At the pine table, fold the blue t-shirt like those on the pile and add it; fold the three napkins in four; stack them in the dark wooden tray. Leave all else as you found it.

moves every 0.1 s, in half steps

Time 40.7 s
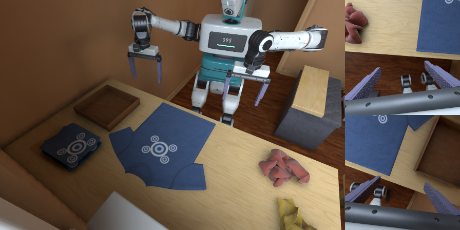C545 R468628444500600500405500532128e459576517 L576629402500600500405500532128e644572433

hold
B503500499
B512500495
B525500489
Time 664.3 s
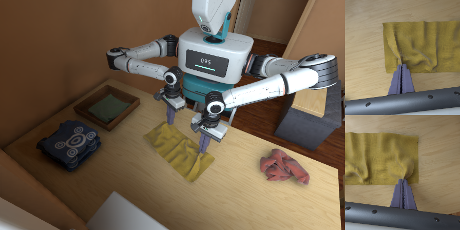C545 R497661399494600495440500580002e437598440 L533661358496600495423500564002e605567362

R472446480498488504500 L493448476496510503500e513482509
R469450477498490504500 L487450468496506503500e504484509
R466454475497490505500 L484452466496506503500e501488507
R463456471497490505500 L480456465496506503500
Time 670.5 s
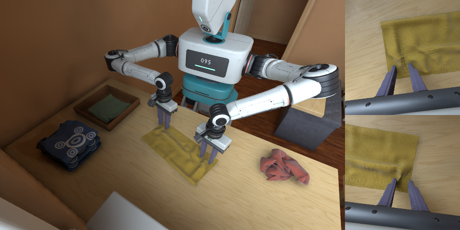C545 R490670401497600497429500570034e431604448 L538670353498600498429500570034e609573360

R500478500499500502500e501480498 L499478497e502498501
R504462497495500504500 L488462493e494486506
R509454496494500506500 L475452491501500498500
R519462490494500508500 L458458489
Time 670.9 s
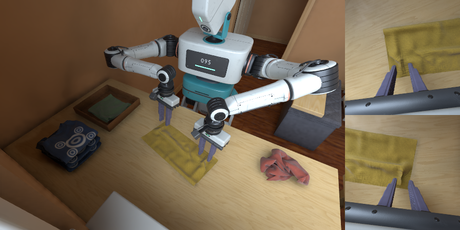C545 R491661400493600493429500570034e432599447 L534661351498600498429500570035e607570361

R527474487494500508500 L445474489503500499500
R531484485494500508500 L438484489503500499500
R532488483492500507503 L434486492501500498500
R535494480492500507500 L434492496501500498500
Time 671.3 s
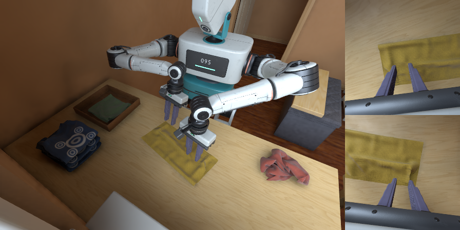C545 R498658397487598487429500570034e438595439 L520657349500600499429500570035e594571361

R537496477492500507500 L434496501501500498503
R540500472492500507500 L434500505e433508514
R543502466492500507500 L433502512500500500500e433508519
R546506461494498508500 L435504515
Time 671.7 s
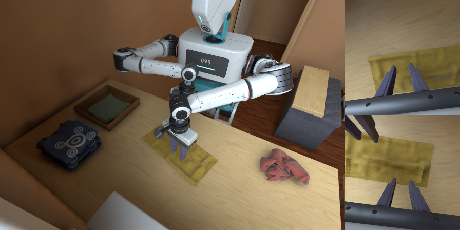C545 R508658390482597482429500570037e448593429 L505657351501600500429501570038e578574364

R545508458494498508500 L439506517502500501500
R539510462493500505500 L448508517
R531510467494500503500 L458508514500500500500
R524508476 L469506511
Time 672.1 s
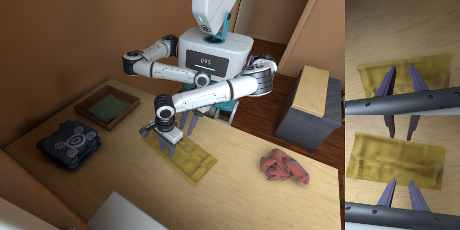C545 R516660382477595478429499570037e459593422 L494659354501600501429500570038e567578367

R516506483497500501500 L480506508
L491504504
R503500499
hold
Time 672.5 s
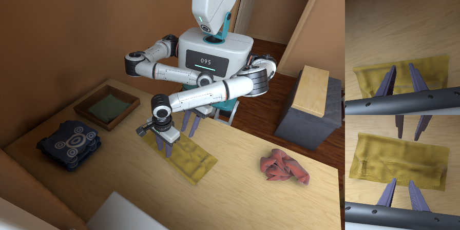C545 R517660381477595477429500570037e461593420 L492660355501600501429500570038e564579369

hold
R500504496 L501504498
R502510492 L504512497
R506516489499502502500 L507522499499502502500
